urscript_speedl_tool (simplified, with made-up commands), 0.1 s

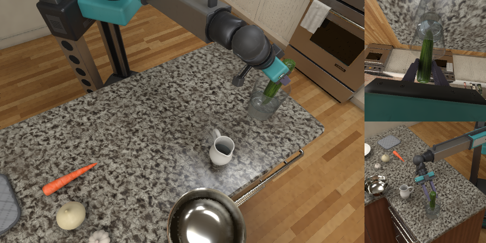R 327 496 500, 64 70 32, -45 1 89, 43. Camera 683, 2 84 54, 100 -2 0

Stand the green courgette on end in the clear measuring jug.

speedl(in_tool([0.059, 0.003, 0.063, 0.00, 0.00, 0.00]), a=5)
rq_move(190)
